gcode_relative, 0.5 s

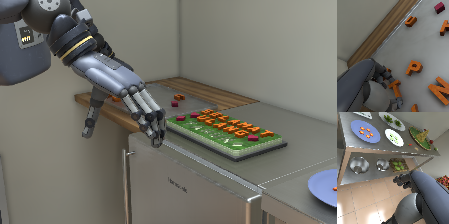R 473 -386 252, 0 0 -100, 100 0 0, 96, tips 15 -12 123, 21 106 124, 4 106 125, -13 107 122, -28 104 102. L 131 707 24, 0 0 -100, -88 -47 0, 19, tips 15 -23 125, 15 -71 126, 6 -43 74, -10 -41 66, -21 -39 59. Base. Camera 696 -1068 510, -20 93 -30, 98 21 -2

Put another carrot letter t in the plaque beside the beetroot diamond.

T2 G91 G1 X17.7 Y-21.0 Z34.8 A0.0 B0.0 C1.9 S3.7
T2 M100 (thumb) 1.0 -5.2 -1.8
T2 M100 (index) 1.1 4.0 -1.7
T2 M100 (middle) 1.1 0.1 -5.8
T2 M100 (ring) 0.1 -0.3 -4.6
T2 M100 (little) -0.3 0.0 -3.5
